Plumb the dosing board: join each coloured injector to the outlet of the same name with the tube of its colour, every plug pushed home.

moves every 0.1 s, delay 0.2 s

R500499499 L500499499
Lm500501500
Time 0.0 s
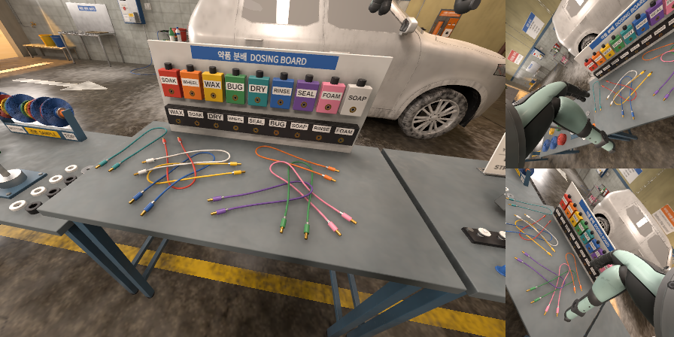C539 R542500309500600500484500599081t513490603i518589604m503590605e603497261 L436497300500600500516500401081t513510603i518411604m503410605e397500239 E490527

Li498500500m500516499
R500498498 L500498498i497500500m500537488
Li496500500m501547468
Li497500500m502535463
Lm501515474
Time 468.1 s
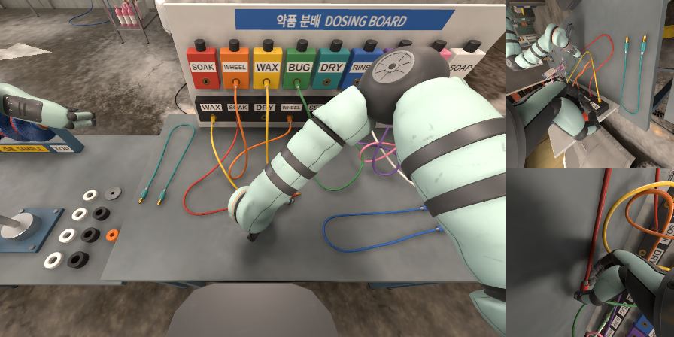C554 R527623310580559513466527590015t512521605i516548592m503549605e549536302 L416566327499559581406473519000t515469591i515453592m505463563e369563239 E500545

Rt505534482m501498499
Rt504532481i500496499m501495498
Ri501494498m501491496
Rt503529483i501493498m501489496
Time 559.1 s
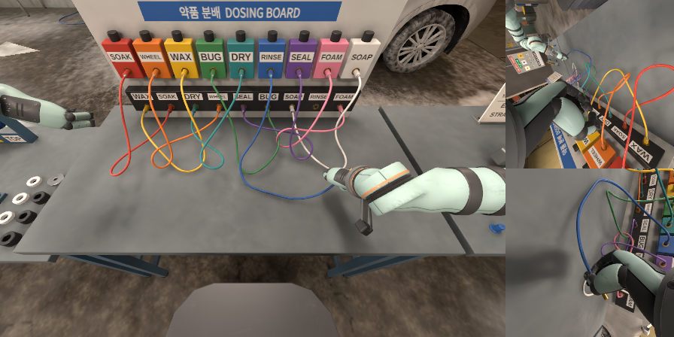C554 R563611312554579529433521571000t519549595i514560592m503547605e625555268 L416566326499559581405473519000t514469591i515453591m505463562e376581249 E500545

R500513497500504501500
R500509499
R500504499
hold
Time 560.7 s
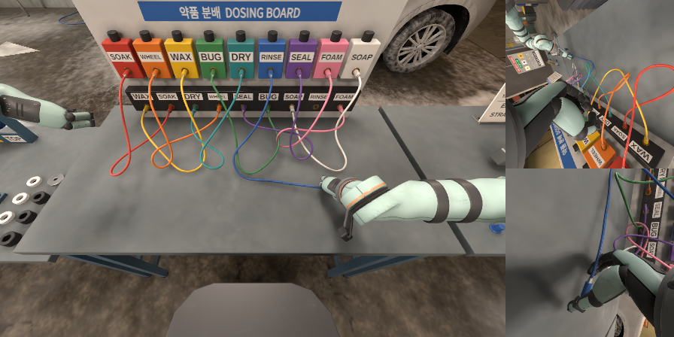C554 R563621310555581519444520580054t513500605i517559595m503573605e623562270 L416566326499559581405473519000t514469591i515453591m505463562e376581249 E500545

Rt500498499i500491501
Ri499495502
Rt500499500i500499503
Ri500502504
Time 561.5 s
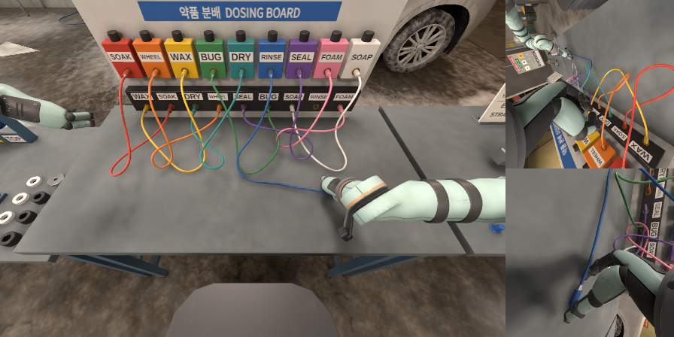C554 R563621310555581519444520580060t513488603i517549604m503573605e623562270 L416566326499559581405473519000t514469591i515453591m505463562e376581249 E500545

R498498507i501505502
R496496511i501507502
R495492514i501508502
R495488513500502498500i500503500
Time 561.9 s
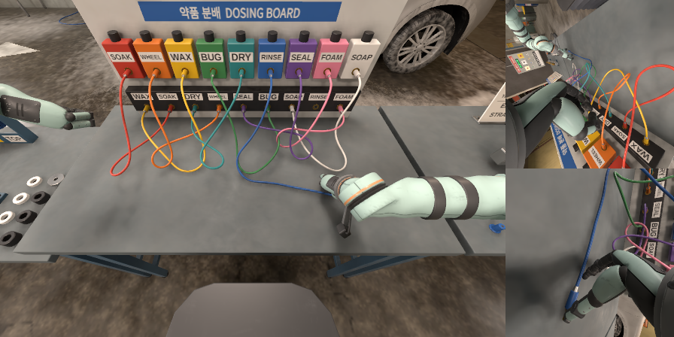C554 R562621311555581519444520580061t513488603i517551605m503573605e622562271 L416566326499559581405473519000t514469591i515453591m505463562e376581249 E500545

R497484507502506493500i500497499
R498482501503510490500i499495499
R499483498503511488500
R500484496503511487500i500498499
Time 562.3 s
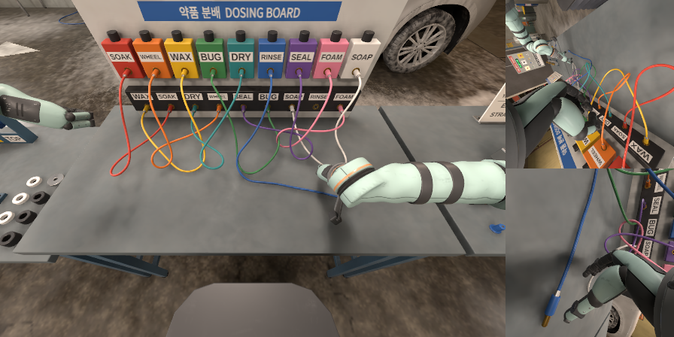C554 R560616316560578517448522583064t513488603i518556606m503573605e618561276 L416566326499559581405473519000t514469591i515453591m505463562e376581249 E500545

R500484496502511487500e471481526
R500483495502509488500e475472523
R502483495501505493500e482469514
R502485495500503497500e491473507
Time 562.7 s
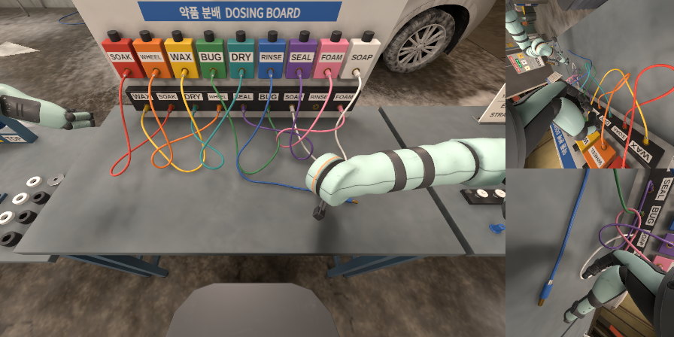C554 R561608315577563507469526592062t513488603i518552605m503573605e608557287 L416566326499559581405473519000t514469591i515453591m505463562e376581249 E500545

R502488495e495481503
R502492497e498489500
Re499495500
hold
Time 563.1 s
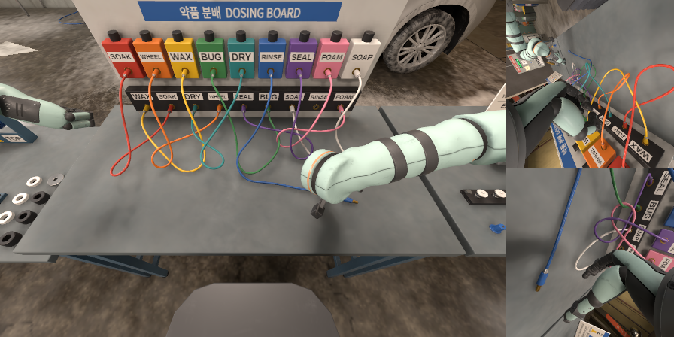C554 R561603313580560505474527593062t513488603i518552605m503573605e603545291 L416566326499559581405473519000t514469591i515453591m505463562e377581249 E500545

hold
hold
R496500502t500509501i496519498m501470482
R493503503500501500500t500510500i495524494m502463457
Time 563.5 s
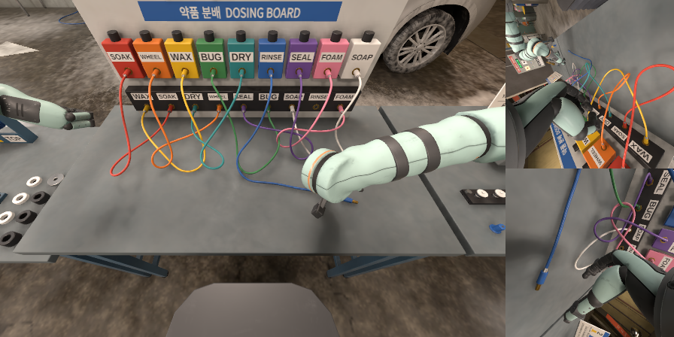C554 R562602313580560505474527593062t513488603i518552605m503573605e602544291 L416566326499559581405473519000t514469591i515453591m505463562e377581249 E500545

R497508495500507500500t500509498i495519493
R504512486501515500500t500507495i497507493
R506514487501519500500t500505494i499499493
R504513493500520500500t500505493i500497494
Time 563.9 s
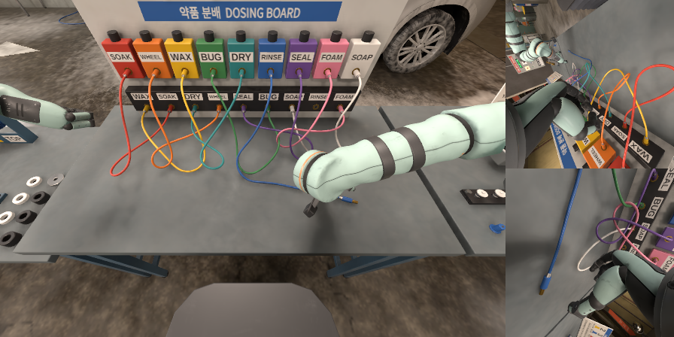C554 R560605312580559499482527594044t513499602i513574599m505537566e599544293 L416566326499559581405473519000t514469591i515453591m505463562e377581249 E500545

R503512496500514500500t500505493i500496495e490505505
R504510497500507500500t500505494i501495498
R504508497500503501500t500504496i501495499
R503506497t500505498i500495500
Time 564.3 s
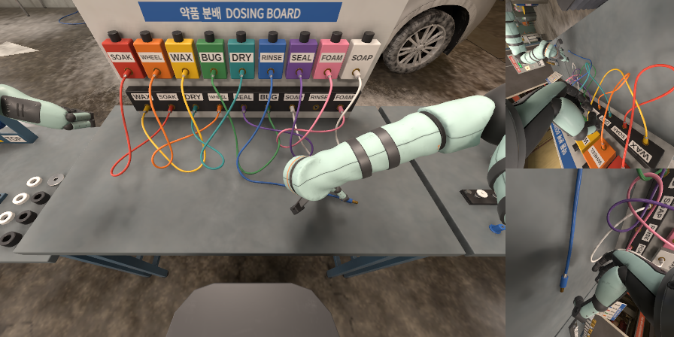C554 R562612309578559480505527596034t513506594i513569592m505536563e592542297 L416566326499559581405474519000t514469591i515453591m505463562e377581249 E500545

Rt500505499i500495500
Ri500495500
Rt501504499i501495500
Rt501504500i501495500
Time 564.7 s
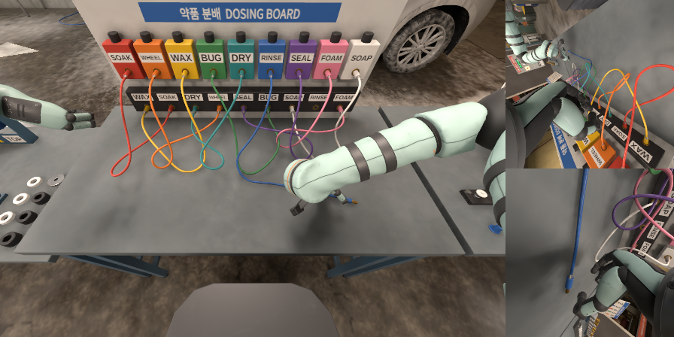C554 R562614308577560478506527596026t513511591i513564592m505536563e592544297 L416566326499559581405473519000t514469591i515453591m505463562e377582249 E500545

Rt501504500i501495500
Rt500503500i500495500
Rt500503500i500495500
Rt500504500i500495500
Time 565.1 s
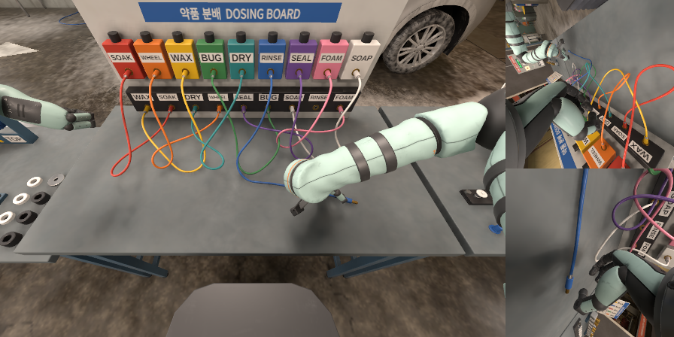C554 R562614308577560478506527596018t514516591i515557592m505536563e592544297 L416566326499559581405473519000t514469591i515453591m505463562e377582249 E500545

Rt501504500i501495500
Rt501504500i501495500
Rt501504500
Rt500504500i500497500
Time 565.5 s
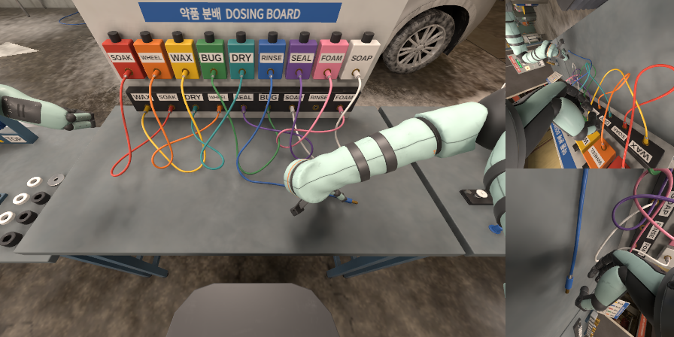C554 R562614308577560478506527596011t514520591i515552592m505536562e592544297 L416566326499559581405473519000t514469591i515453591m505463562e377582249 E500545

Rt500504500
Rt500504500i500499500
Rt500504500
Rt500504500
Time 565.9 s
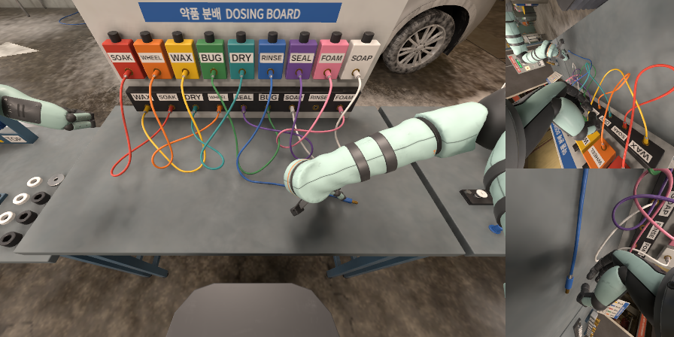C554 R562614308577560478506527596004t515526591i515548592m505536562e592544297 L416566326499559581405473519000t514469591i515453591m505463562e377582249 E500545

Rt500497505m500495502
Rt499489510m500498507
Rt499489509m499504512
Rt499491506m499505512
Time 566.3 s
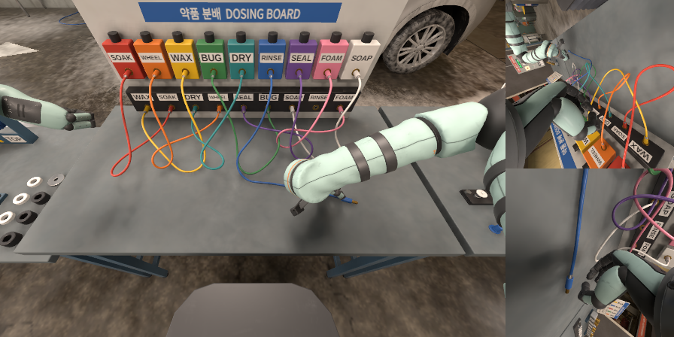C554 R562614308577560478506527596001t515527594i516548592m505534564e592544297 L416566326499559581405473519000t514469591i515453591m505463562e377582249 E500545

Rt499494504m499504510
Rt499495503m500501508
Rt499496502m500501507
Rt500497501m500501507
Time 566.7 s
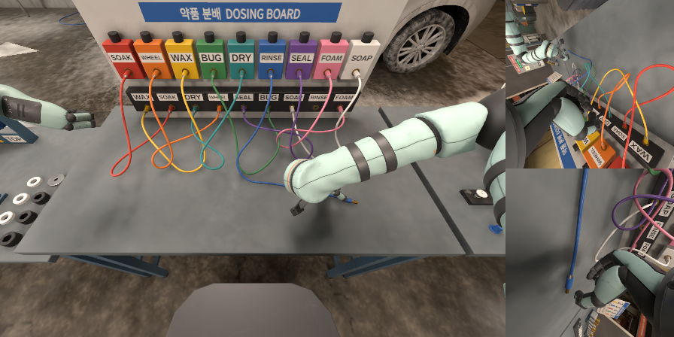C554 R562614308577560478506527596015t513515603i516548592m504538578e592544297 L416566326499559581405473519000t514469591i515453591m505463562e377582249 E500545

Rm500502507
Rm500502507
Rm500502507
Rm500503507
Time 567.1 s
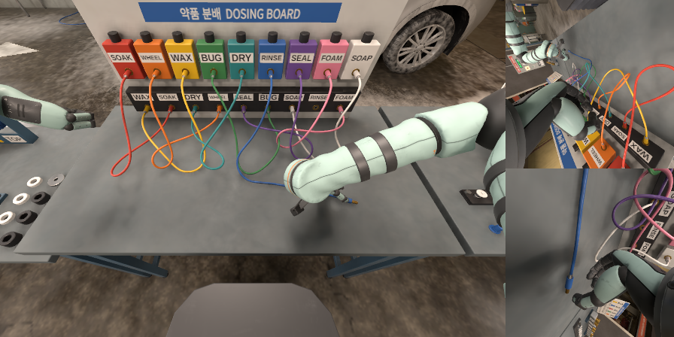C554 R562614308577560478506527596019t513512604i516548592m504538586e592544297 L416566326499559581405473519000t514469591i515453591m505463562e377582249 E500545

Rm500503507
Rm500504506
R502501499m499504506
R503504499500501500500m499505506
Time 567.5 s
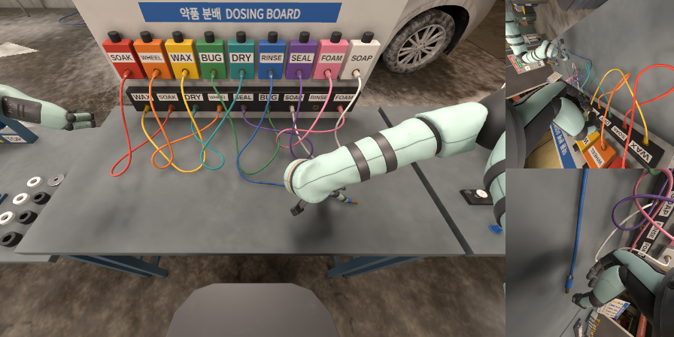C554 R562614308577560478506527596021t513511604i516548592m504542596e592544297 L416566326499559581405473519000t514469591i515453591m505463562e377582249 E500545

R504507499500503500500m500505506
R505509500500503500500m500504504
R506510500500503500500
R506510498500503500500m500501501
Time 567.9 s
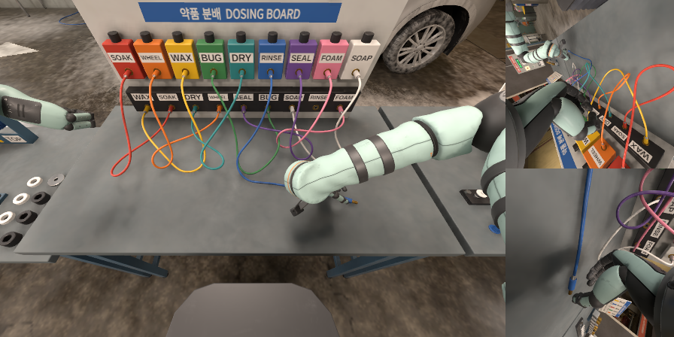C554 R564617308577559476509527596024t513511604i516548592m503547604e593546297 L416566326499559581405473519000t514469591i515453591m505463562e377582249 E500545

R505509498500503500500
R504507498
R503505498
R503503498
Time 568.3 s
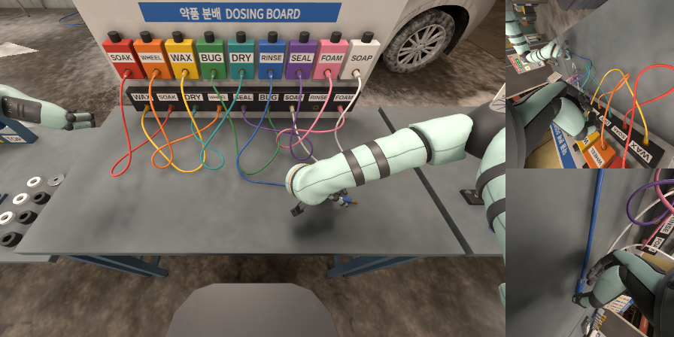C554 R565621308576559473513527595025t513511604i516548592m503549605e593549296 L416566326499559581405473519000t514469591i515453591m505463562e377582249 E500545

R502501499
R501500499
hold
hold
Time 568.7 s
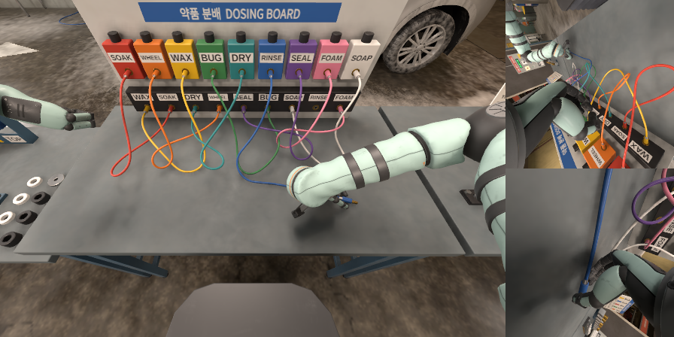C554 R566623308576559473513527595025t513511604i516548592m503549605e594551296 L416566326499559581405473519000t514469591i515453591m505463562e377582249 E500545

Rt500509500
Rt500521501
Rt502529496
Rt503530493
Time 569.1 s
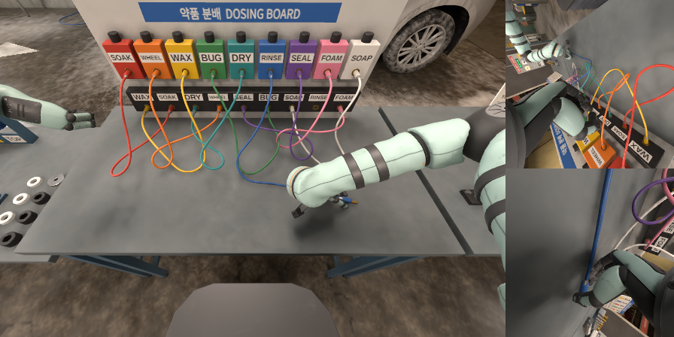C554 R566623308576559473513527595020t513515604i516548592m503549605e594551296 L416566326499559581405473519000t514469591i515453591m505463562e377582249 E500545

Rt505532486
Rt506537478m500498499
Rt505536477m501495498
Rt504533478i501494498m501491497
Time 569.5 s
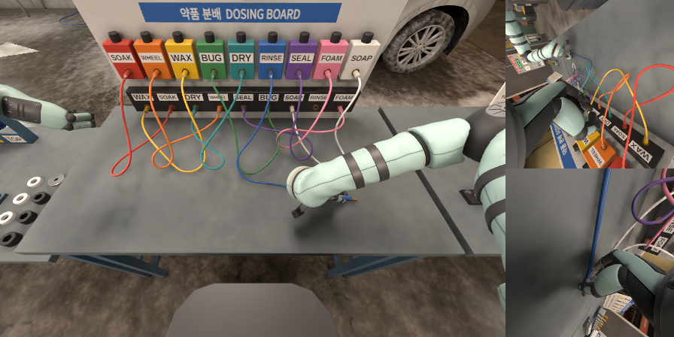C554 R566623308576559473513527595006t514533604i515552593m503552606e594551296 L416566327499559581405473519000t514469591i515453591m505463562e377582249 E500545

Rt502529480i501490496m501486495
Rt502528481
hold
hold
